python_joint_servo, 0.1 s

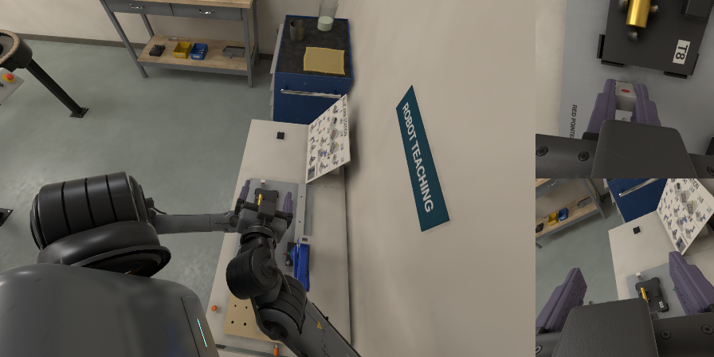R joints 47 2 -90 122 10 -73 60, 297 251 1305, 53 73 -42, 73 -65 -20, 94. L joints -21 24 -17 90 -1 -58 80, 286 340 814, 16 21 -96, 80 -60 1, 21. Torso joints 667. Base. Head 61 61. Camera 191 57 1782, 23 42 -88, 88 -48 0
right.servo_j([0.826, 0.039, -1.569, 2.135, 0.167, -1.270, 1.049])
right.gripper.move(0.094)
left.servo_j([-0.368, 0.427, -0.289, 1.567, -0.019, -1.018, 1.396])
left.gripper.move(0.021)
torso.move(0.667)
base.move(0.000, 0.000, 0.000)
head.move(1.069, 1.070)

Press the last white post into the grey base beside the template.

left.servo_j([-0.362, 0.427, -0.295, 1.551, -0.018, -1.005, 1.392])
left.gripper.move(0.000)
head.move(1.067, 1.070)
